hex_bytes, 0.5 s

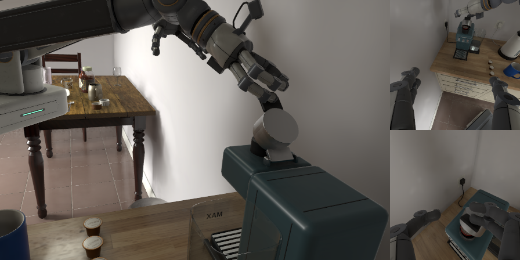R 152 99 479, 78 52 -35, -41 1 -91, 47, tips 0 -33 130, 12 31 130, -12 32 130. L -32 85 838, 41 60 -69, -85 -2 -53, 126, tips 0 75 145, 12 -74 147, -12 -74 147. Camera 423, 2 34 94, 100 -7 0

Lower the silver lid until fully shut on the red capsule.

5C06EA82E7AA634829A12800800800800800800800800800800800800800800800000800800800800800800800800800
